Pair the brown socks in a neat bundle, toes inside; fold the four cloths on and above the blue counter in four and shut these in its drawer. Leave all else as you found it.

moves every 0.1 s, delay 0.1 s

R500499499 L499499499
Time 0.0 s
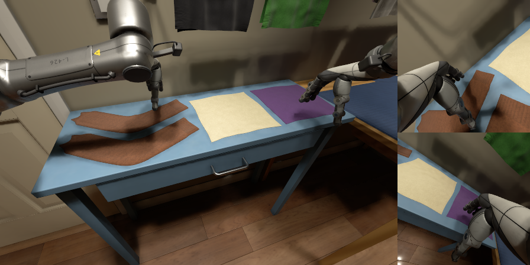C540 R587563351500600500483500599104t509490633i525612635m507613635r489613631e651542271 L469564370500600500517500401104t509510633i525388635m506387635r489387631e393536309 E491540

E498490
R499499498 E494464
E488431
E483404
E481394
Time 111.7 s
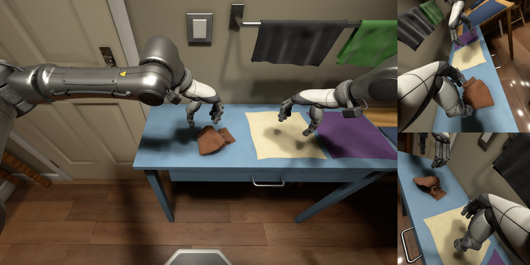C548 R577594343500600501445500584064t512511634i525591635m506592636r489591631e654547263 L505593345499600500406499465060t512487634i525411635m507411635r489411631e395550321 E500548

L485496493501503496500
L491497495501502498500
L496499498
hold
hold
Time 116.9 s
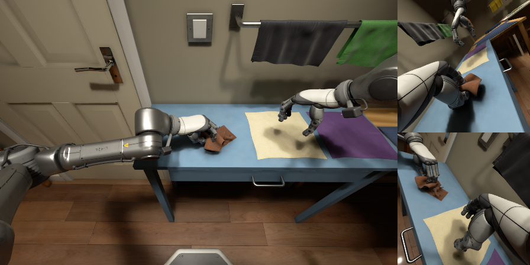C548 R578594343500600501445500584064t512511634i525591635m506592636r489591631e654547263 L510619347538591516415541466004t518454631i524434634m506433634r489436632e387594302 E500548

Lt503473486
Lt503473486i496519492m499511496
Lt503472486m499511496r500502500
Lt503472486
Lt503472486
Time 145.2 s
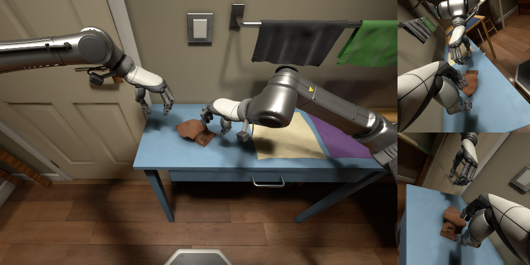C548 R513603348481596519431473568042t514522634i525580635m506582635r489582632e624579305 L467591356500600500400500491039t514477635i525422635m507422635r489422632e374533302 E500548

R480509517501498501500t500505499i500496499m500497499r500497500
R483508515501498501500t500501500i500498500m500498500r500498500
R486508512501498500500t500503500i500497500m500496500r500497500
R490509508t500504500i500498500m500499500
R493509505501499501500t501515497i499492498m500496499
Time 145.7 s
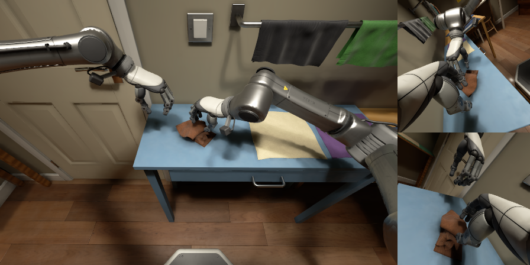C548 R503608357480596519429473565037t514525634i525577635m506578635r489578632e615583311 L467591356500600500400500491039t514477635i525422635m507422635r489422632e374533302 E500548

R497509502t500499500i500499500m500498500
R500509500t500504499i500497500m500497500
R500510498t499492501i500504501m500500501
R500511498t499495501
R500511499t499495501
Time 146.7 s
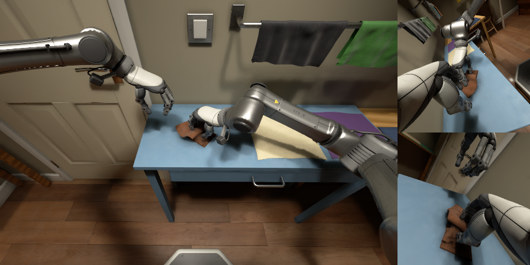C548 R502619358479596519429471564034t514526634i524576635m506576636r489577632e613590309 L467591356500600500400500491039t514477635i525422635m507422635r489422632e374533302 E500548

hold
Ri501500500
Rm501500499
R501500500
hold
hold
hold
R500499499i500500501m500500501
hold
hold
Ri499500500
Rm499500500
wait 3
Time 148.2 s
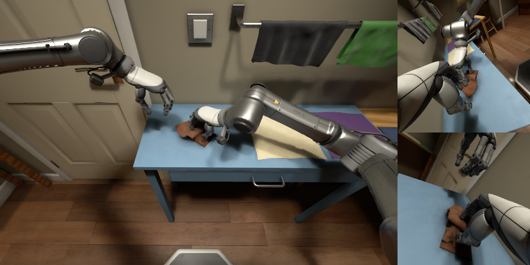C548 R502619358479596519429471564034t514525634i524575635m506576636r489577632e614590308 L467591356500600500400500491039t514477635i525422635m507422635r489422632e374533302 E500548

Ri500500499
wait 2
Ri501501500m501500499
hold
Rm501500500
hold
Rm499500500
Rm499500500
Rt500501500m500499500r500498500
R500500499501500501500t500503500i499500500r500496500
R499500500502500502500t501513497i499494499m500497499r500495500e503498499
R499500500503500503500t502526492i499486497m499493498e504499498
R499499500504500504500t504534486i498480494m499490497r500497500
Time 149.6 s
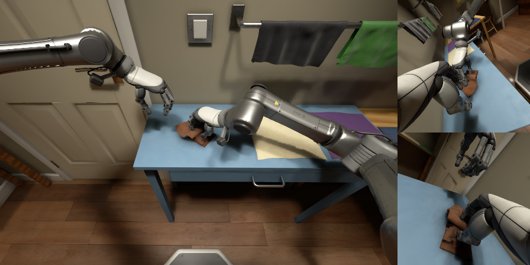C548 R502619358477595521429469563023t516534633i524573634m507574634r489573632e614590308 L467591356500600500400500491039t514477635i525422635m507422635r489422632e374533302 E500548

R499500500504500504500t502526489i498484495m500490497r500497500
R499499500503500504500t501518492i499486495m500492498r500496500
R499499500503500504500t501518492i499485495r500496500
R499500500504500504500t501519491i498483494m500492498r500496500
R498500500505500505500t501520491i498482494m500491498r500496500
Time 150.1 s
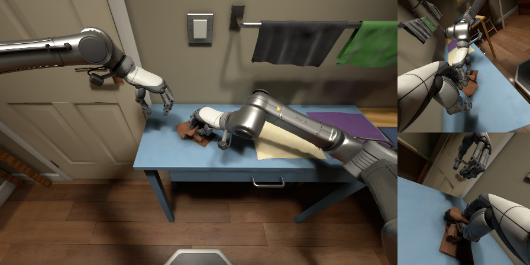C548 R501619359470592527432460561003t519548629i525567634m506567633r489568632e616592305 L467591356500600500400500491039t514477635i525422635m507422635r489422632e374533302 E500548

R498499500504500505500t501520490m500491497
R499499501503500504500t502521490i498481493m499490497r500497500
R499499501503500503500t502522489i497480493m499489496r500497499
Rt502522489
R499499500501500501500t502523489i497479492r500497500
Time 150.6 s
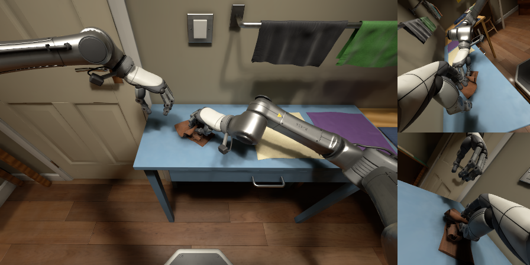C548 R500618360464588532435452558002t518548630i525566635m506566635r489563631e616596302 L467591356500600500400500491039t514477635i525422635m507422635r489422632e374533302 E500548

Rt502524489m500489496
Rt502524488
Rt502524487i498478491m500488495r500497499
Rt502525487
Rt502525487i497477491m500487494
Rt502525487
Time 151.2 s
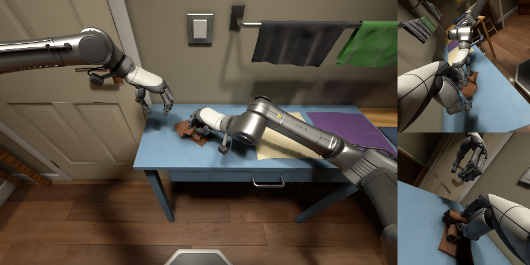C548 R499618360463587533435451558002t518548630i527566635m506566636r489561632e616597302 L467591356500600500400500491039t514477635i525422635m507422635r489422632e374533302 E500548

Rt502525487
Rt503526487
Rt503526487r500498500
Rt503526487
Rt503526486m499486494r500497500
Rt503526486
Rt503526486i495477491
Rt503526486r500498499
Rt503526486
Rt503527486m499485494r500498499
Rt503527486
Rt503527486i494477490r500497499
Rt503528485m498485493
Rt503528485i496476490
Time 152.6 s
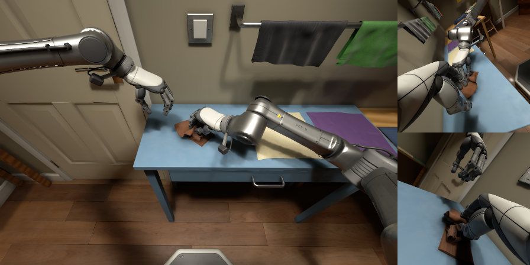C548 R499618360463587533435451558001t518548631i523565636m508565636r489558632e616597302 L467591356500600500400500491039t514477635i525422635m507422635r489422632e374533302 E500548

Rt503528485
Rt503528485
Rt503528485
Rt503528485
Rt503528485
Rt503528485
Rt503528485
Rt503528485
Rt503528485
Rt503528485
Rt503528485
R501497498t503528485
R502493497t503528485
R503491497t503528485
R503490497t503528485
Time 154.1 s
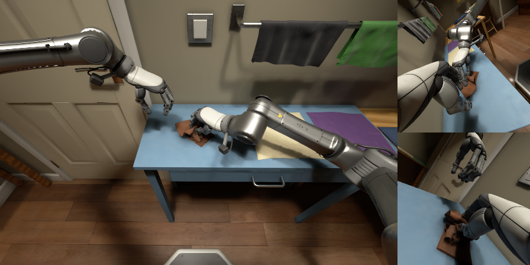C548 R500617360463587533435451558001t518547632i522565636m506563636r489557631e617596302 L467591356500600500400500491039t514477635i525422635m507422635r489422632e374533302 E500548

R503491496501500501500t503528485
R504493495t503528485
R505496495t503528485
R506498494t503528485
R507499494501500501500t503528485
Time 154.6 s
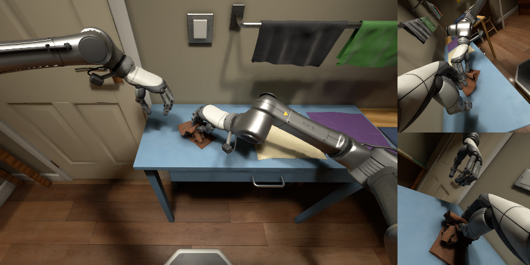C548 R502614358463587533436450558001t518547632i522565636m506563636r489557631e619595301 L467591356500600500400500491039t514477635i525422635m507422635r489422632e374533302 E500548

R507500493502500502500t503528485
R508500493t503528485
R509500493501500501500t503528485
R508499494501500502500t503528485
R507499494502500502500t503528485
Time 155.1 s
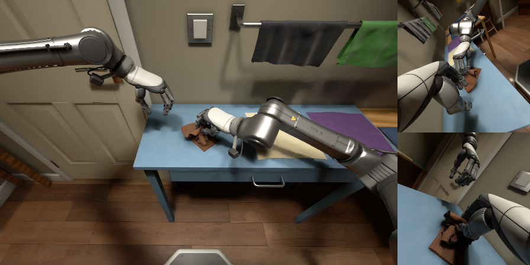C548 R506614355461585535436448557001t518547631i522565636m506563636r489557631e623595297 L467591356500600500400500491039t514477635i525422635m507422635r489422632e374533302 E500548

R507500494t503528485
R507501494501500502500t503528485
R507503494501500502500t503528485
R507504494502500502500t503528485
R507504495t503528485
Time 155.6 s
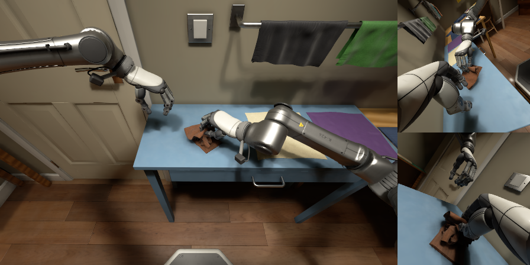C548 R509614353458583537438444555001t518547631i522565636m506563636r489557631e627596291 L467591356500600500400500491039t514477635i525422635m507422635r489422632e374533302 E500548

R506504495501500501500t503528485
R504503496501500501500t503528485
R503503497t503528485
Rt503528485
Rt503528485
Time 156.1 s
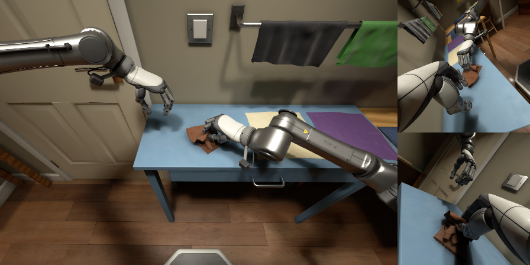C548 R512617351457581539439442554000t518548631i522565636m506563636r489557631e630597287 L467591356500600500400500491039t514477635i525422635m507422635r489422632e374533302 E500548

Rt503528485
Rt503528485
Rt503528485
Rt502525488i500478491m500488495
R499498499t502519492i501481493m500490496
R499497499t501516493i500483494m500491496
R498495499t500510496i499487495m500493496r500501500
R498495499t499499500i499494498m500497498r500505500
R498495499t498491502i500499499m500500499r500507500
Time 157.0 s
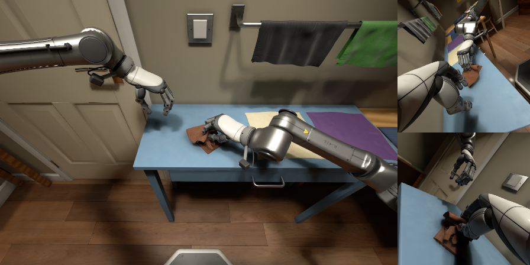C548 R512616351457581539439442554001t518547632i525565636m506564636r489557631e630597287 L467591356500600500400500491039t514477635i525422635m507422635r489422632e374533302 E500548

R499495499t498491502
R499496499t498490502i500503500m500503500r500505500
R500497499t499495501i500502500m500502500r500502500
R500497499t499496500i500504500m500504500r500504500
R501496499t500501500i500501500m500501500r500501500
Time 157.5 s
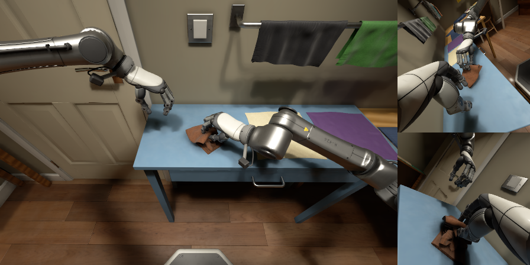C548 R511614351457581539439442554015t516534635i525565635m506565636r489566631e629596288 L467591356500600500400500491039t514477635i525422635m507422635r489422632e374533302 E500548

R501496498t500498500i500504500m500504500r500504500
Rt500499500i500501500m500501500r500502500
R500498498t499496500i500504500m500504500r500505500
R500498499r500503500
hold
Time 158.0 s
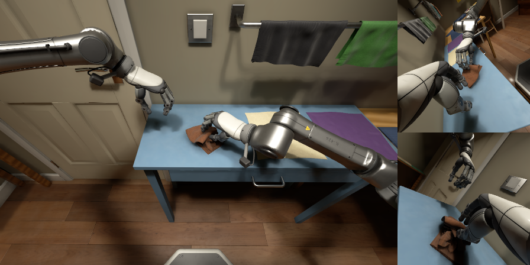C548 R511613351457581539439442554021t515532635i525569635m506569636r489570631e630596288 L467591356500600500400500491039t514477635i525422635m507422635r489422632e374533302 E500548

Rt500499499
hold
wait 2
R499499500501500501500m500499500r500499500
R498498501t500501500i500499500
R498498501501500501500t500502500i500498500r500496500
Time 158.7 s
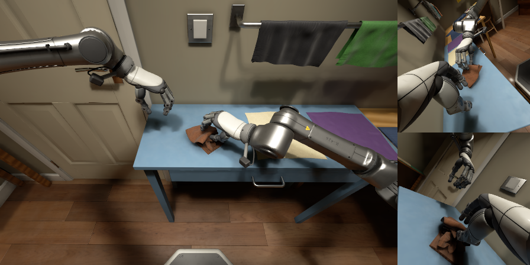C548 R511613351456581539440441554026t515529634i525571635m506571636r489572631e630596288 L467591356500600500400500491039t514477635i525422635m507422635r489422632e374533302 E500548

R497498501501500501500t500507499i499495499m500498499r500494500
R497499501501500502500t500501501i500499500m500499500r500499500
R498499501501500502500t500504499i500497499m500498499r500499500
R500499500502500501500t500498500i500500501m500499500r500501500
R501500498t500502500i500497500m500496500r500498500
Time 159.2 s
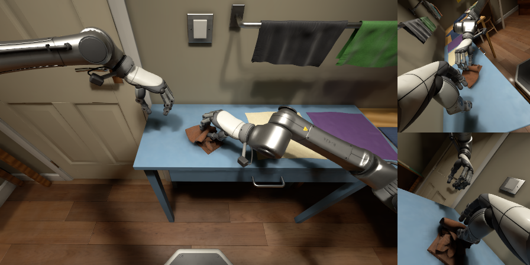C548 R510612352454579541441439553018t516534634i525567635m506569635r489568631e629597288 L467591356500600500400500491039t514477635i525422635m507422635r489422632e374533302 E500548

R501501497501501501500t500504500i500499500m500499500r500497500
R502501497t501515496i499493498m500497499r500496500
R502501497501500501500t500500501i500498500m500498500
R503501497t500499502i500497501m500496501r500497500
R502501497501500501500t499498502i501498501
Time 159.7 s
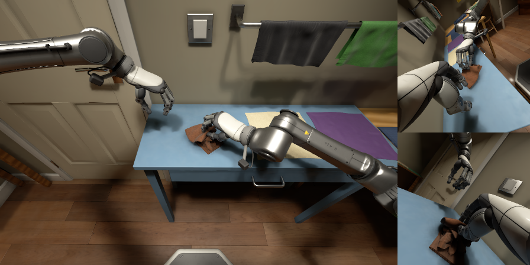C548 R510613352453578542442437552008t517540633i524563635m506565635r489564631e629599286 L467591356500600500400500491039t514477635i525422635m507422635r489422632e374533302 E500548

R502501498t501504500i500496500m500495500r500496500
R501501498t501506500i500494500m500494500r500495500
Ri500495500r500495500
R500500498t501505500i500494500m500494500r500494500
Rt501507499i500493499m500493499r500494500
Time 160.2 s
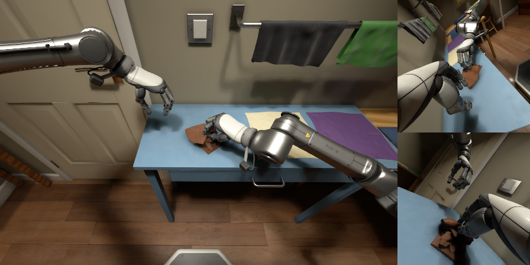C548 R511614351453577543443436552002t517541635i525559636m506559636r489557632e630600285 L467591356500600500400500491039t514477635i525422635m507422635r489422632e374533302 E500548

Rt501505499i499493498m500493499r500495500
Rt502515495i498491497m500495497
Rt504530488i496484493m499491494
Rt506543479i494477489m499487492
Rt506544478i492477489m499486492
Rt506543478i492478489
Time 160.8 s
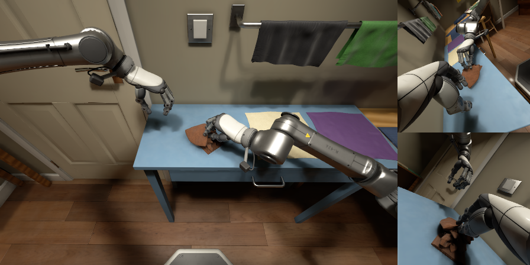C548 R511614351453577543443436552000t517541636i527554636m506557636r489552632e630600284 L467591356500600500400500491039t514477635i525422635m507422635r489422632e374533302 E500548

Rt506542478
Rt506541478
Rt506541478i493476488
Rt506541478
R502499499t506541478
R503498497t506541478
R504498496t506541478
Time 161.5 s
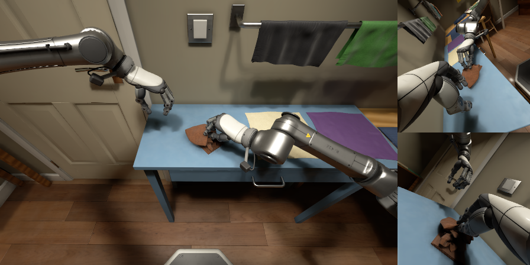C548 R512614351453577543443436552000t517543635i526556636m506556636r489551632e630599284 L467591356500600500400500491039t514477635i525422635m507422635r489422632e374533302 E500548

R506498495t506541478
R507498495t506541478
R507498495499500499500t506541478
R507498495t506541478
R507498495t506541478
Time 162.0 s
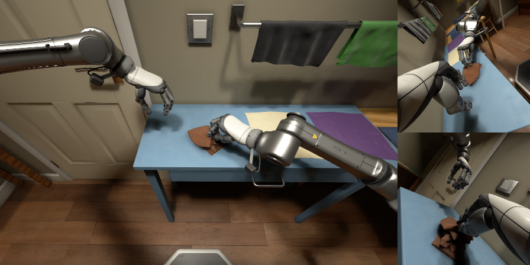C548 R515613349453578542442437552000t517543635i526556636m506556636r489551632e633597282 L467591356500600500400500491039t514477635i525422635m507422635r489422632e373533302 E500548

R507499495t506541478
R506499495t506541478
R506500495t506541478
R507500495499500499500t506541478
R507500495t506541478
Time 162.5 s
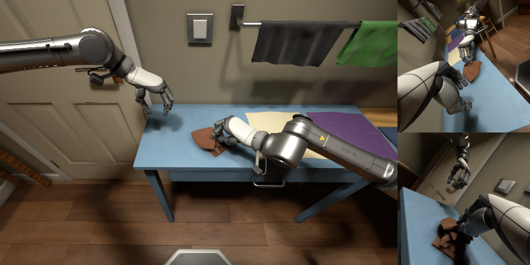C548 R518613347454578542442437552000t517543635i526556636m506556636r489551632e636595279 L467591356500600500400500491039t514477635i525422635m507422635r489422632e373533302 E500548

R506500495t506541478
R506501495t506541478
R505500495t506541478
R504500496t506541478
R503500497500500499500t506541478
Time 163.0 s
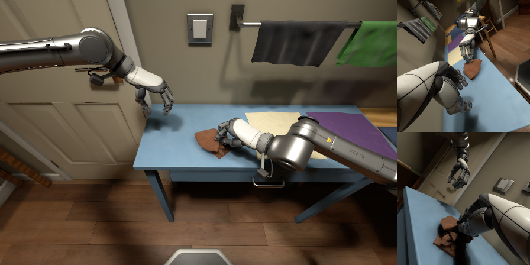C548 R522613344454579541442438553000t517543635i526556636m506556636r489551632e639592277 L467591356500600500400500491039t514477635i525422635m507422635r489422632e373533302 E500548

R502500498t506541478
Rt506541478
Rt506541478
Rt506541478
Rt506541478
Rt506541478
Rt506541478 Lt501495500i500492501m500498501
Rt506541478 Lt504477499i502474499m500483502r500491501
Rt506541478 Lt509450490i503449488m500451500r498470500
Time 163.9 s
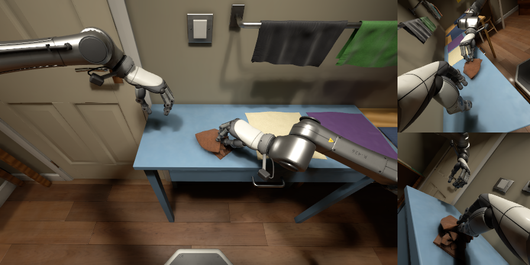C548 R522614344455579541441439553000t517543635i526556636m506556636r489551632e640591276 L467591356500600500400500491039t515474635i525417636m507420636r489421632e373533302 E500548

Rt506541478 Lt514432472i503441475m499431486r495449492
Rt506541478 Lt512442467i502454473m498436473r493439476
Rt506541478 Lt507468476m498464476r494455475
Rt506541478 Lt503489490i500491491m499486487
Rt506541478 Lt501496496i500496496m500496495r499492492
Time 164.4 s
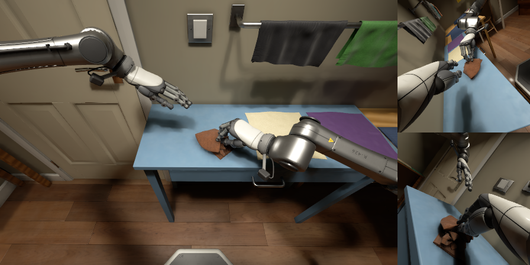C548 R522614344455579541441439553000t517543635i526556636m506556636r489551632e640591276 L467591356500600500400500491039t530398603i529348608m505337613r481347610e373533302 E500548

Rt506541478 Lr500498497
R499498500499500500500t506541478
R498495501499500499500t506541478
R497492502498500498500t506541478
R496490503498500497500t506541478
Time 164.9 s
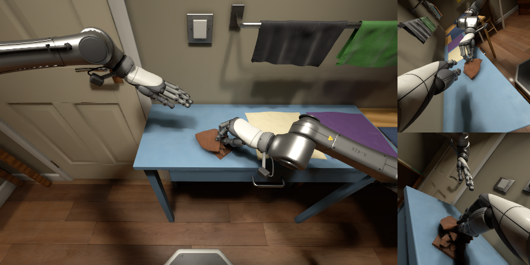C548 R522613345455580540441440554000t517543635i526556636m506556636r489551632e640591277 L467591356500600500400500491039t530395601i529345604m505335610r481344605e373533302 E500548

R496488504497500497500t506541478
R495487504497500496500t506541478
R495486504496500496500t506541478
R495486504496500496500t506541478
R495486504497500496500t506541478
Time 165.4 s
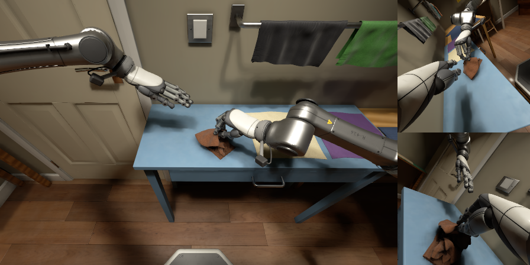C548 R520607347461585535437447557000t517543635i526556636m506556636r489551632e638585286 L467591356500600500400500491039t530395601i529345604m505335610r481344605e374533302 E500548

R495487504497500497500t506541478
R496490503498500498500t506541478
R497492502498500498500t506541478
R499495501t506541478
Rt506541478
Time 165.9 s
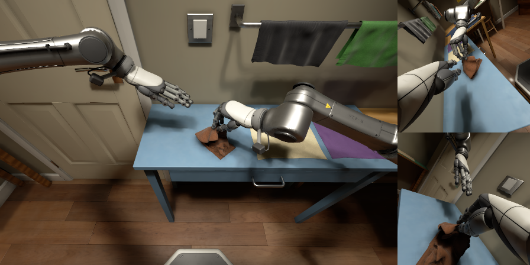C548 R518602349465588531435453559000t517543635i526556636m506556636r489551632e635579293 L467591356500600500400500491039t530395601i529345604m505335610r481344605e374533302 E500548

Rt506541478
Rt506541478
Rt506541478
Rt506541478
Rt506541478
Rt506541478
Rt506541478
R500499501t506541478 L500499501 B498500500
R500499504t506541478 L500499504 B496500500
R499498506t506541478 L500499506 B493500500
R499498508t506541478 L500499508 B491500500
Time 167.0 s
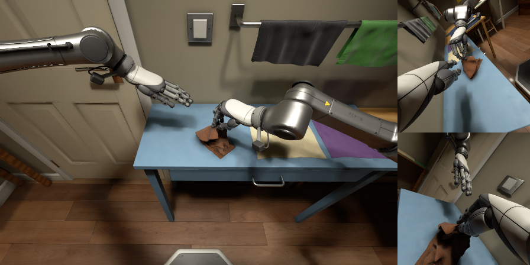C548 R518602350465588531435453559000t517543635i526556636m506556636r489551632e635578294 L467591357500600500400500491039t530395601i529345604m505335610r481344605e374533302 E500548

R500499510t506541478 L500499509 B488500500
R500499511t506541478e496501505 L500499511 B487500500
R500499513t506541478e495501506 L500499513 B486500500
R500499514t506541478e494498507 L500499515 B485500500
R500499515t506541478e495497507 L500500515 B484500500
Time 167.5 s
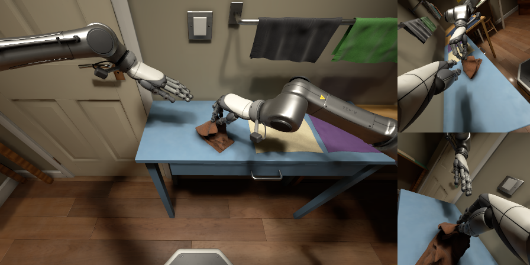C548 R518602357465588531435453560000t517543635i526556636m506556636r489551632e633578297 L467591364500600500400500491039t530395601i529345604m505335610r481344605e376534306 E500548

R500499515t506541478e495498507 L500499514 B484500500
R500499514t506541478e494499507 L500499514 B485500500
R500499513t506541478 L500499513 B486500500
R500499512t506541478 L499499512 B487500500
R500499510t506541478 L500499510 B488500500
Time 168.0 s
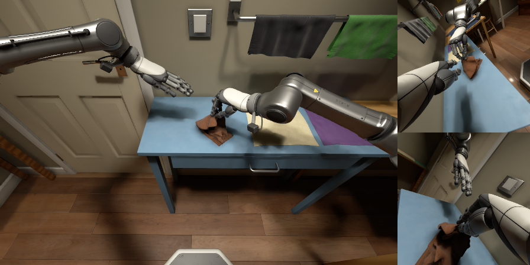C548 R518602365465588531435453559000t517543635i526556636m506556636r489551632e631576300 L467591372500600500400500491039t530395601i529345604m505335610r481344605e380536310 E500548

R500499508t506541478 L500499508 B490500500
R500499506t506541478 L500499506 B493500500
R500499504t506541478 L500500504 B495500500
Rt506541478 L500500502
Rt506541478
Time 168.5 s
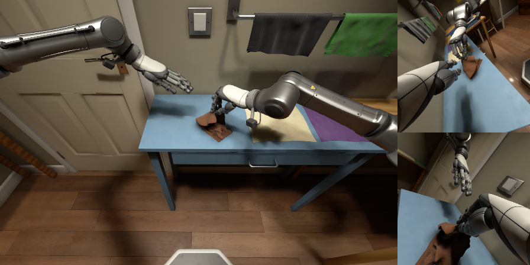C548 R518602369465588531435453559000t517543635i526556636m506556636r489551632e630576301 L467591376500600500400500491039t530395601i529345604m505335610r481344605e383537312 E500548

Rt506541478
Rt506541478
Rt506541478
Rt506541478
Rt506541478
Rt506541478
Rt506541478
Rt506541478
Rt506541478
Rt506541478 L500500496
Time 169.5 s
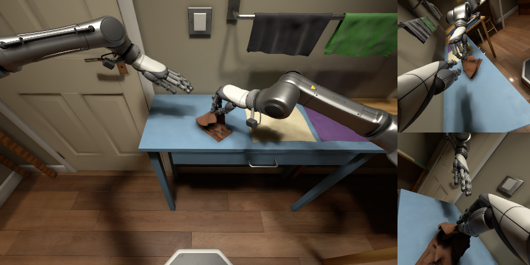C548 R518602369465588531435453559000t517543635i526556636m506556636r489551632e630576301 L467591376500600500400500491039t530395601i529345604m505335610r481344605e383537311 E500548

Rt506541478 L501502491500498500500
Rt506541478 L503504486500496501500
Rt506541478 L504505481500495501500
Rt506541478 L505507478500494501500
Rt506541478 L506508477499493501500
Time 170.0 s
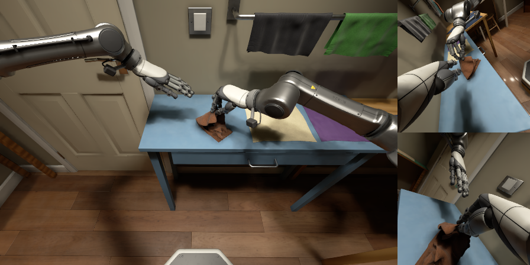C548 R518602369465588531435453559000t517543635i526556636m506556636r489551632e630576301 L468593370499600500401499486039t530395601i529345604m505335610r481344605e380536309 E500548

Rt506541478 L506509476499493501500
Rt506541478 L508509474500493501500
Rt506541478 L509510472500492501500e494498494
Rt506541478 L509511472499491501500e496499496
Rt506541478 L509512472499491501500
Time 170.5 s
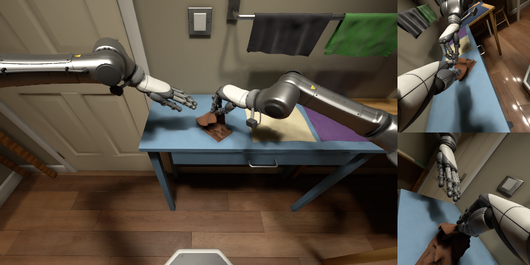C548 R518602369465588531435453559000t517543635i526556636m506556636r489551632e630576301 L472599357497600499404497472039t530395601i529345604m505335610r481344605e376535305 E500548

Rt506541478 L510512473499491501500
Rt506541478 L511512474500491501500
Rt506541478 L511512475500492501500
Rt506541478 L511512476499492501500
Rt506541478 L512512478499492500500
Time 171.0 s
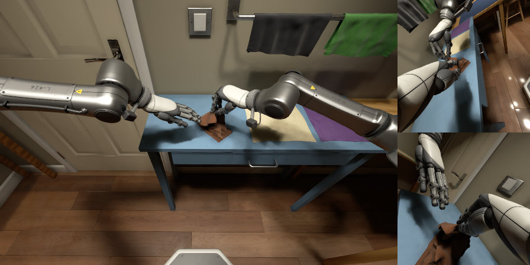C548 R518602369465588531435453559000t517543635i526556636m506556636r489551632e630576301 L477606344495600498410494456039t530395601i529345604m505335610r481344605e375539304 E500548

Rt506541478 L512512481500492500500
Rt506541478 L512511484500492501500
Rt506541478 L512510487500493501500
Rt506541478 L512510491500494500500
Rt506541478 L512509495500495500500
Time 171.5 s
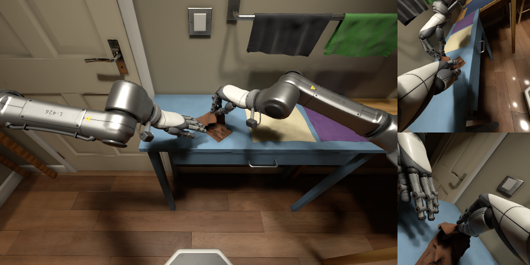C548 R518602369465588531435453559000t517543635i526556636m506556636r489551632e630576301 L484612335494600496418493444039t530395601i529345604m505335610r481344605e378549308 E500548

Rt506541478 L513508498500495500500
Rt506541478 L515507502501495500500
Rt506541478 L517507505501495499500e518510513
Rt506541478 L518507508501495499500e519511513
Rt506541478 L519506509501496499500
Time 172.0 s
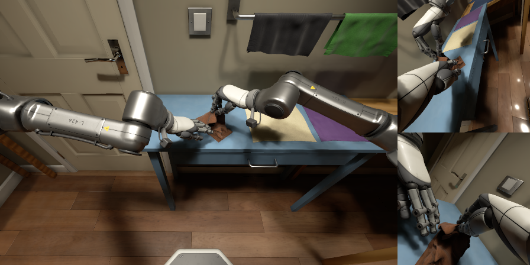C548 R518602369465588531435453559000t517543635i526556636m506556636r489551632e630576301 L492616337495600496423494436039t530395601i529345604m505335610r481344605e385556314 E500548

Rt506541478 L518506509501496499500
Rt506541478 L516506508501496499500
Rt506541478 L514506507501497499500
Rt506541478 L510506506501498499500
Rt506541478 L506506504
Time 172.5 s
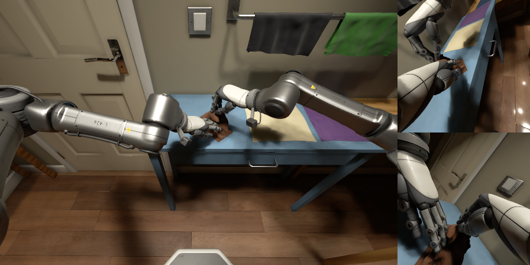C548 R518601369465588531435453559000t517543635i526556636m506556636r489551632e630576301 L501620341497600497428495431039t530395601i529345604m505335610r481344605e394562319 E500548

Rt506541478 L503506502
Rt506541478 L501507500
Rt506541478 L500507500
Rt506541478 L500507500
Rt506541478 L500507499
